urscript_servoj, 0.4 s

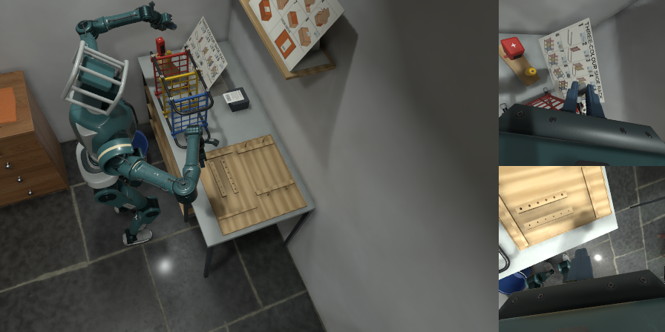R joints 110 54 -108 125 -93 96 -105, 389 -259 310, 11 -29 -95, -13 -95 28, 0. L joints 60 89 -44 101 70 -65 82, 503 542 423, 69 21 -69, 70 -44 57, 15. Torso joints 427. Base. Camera 48 -1069 1854, 31 41 -86, 91 -39 14
servoj([1.9271, 0.9379, -1.8867, 2.1764, -1.6226, 1.6689, -1.8276]) # right
rq_move(255) # right
servoj([1.0509, 1.5584, -0.7756, 1.7619, 1.2255, -1.1318, 1.4370]) # left
rq_move(220) # left
set_torso([0.427])
set_base([0.000, 0.000, 0.0000])

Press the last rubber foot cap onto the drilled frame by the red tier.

servoj([1.9375, 0.6546, -1.7952, 2.0876, -1.5083, 1.6191, -1.6750]) # right
rq_move(254) # right
servoj([1.0296, 1.6915, -0.8232, 1.7136, 1.6285, -1.1215, 1.3225]) # left
rq_move(228) # left
set_base([0.000, 0.000, -0.0001])
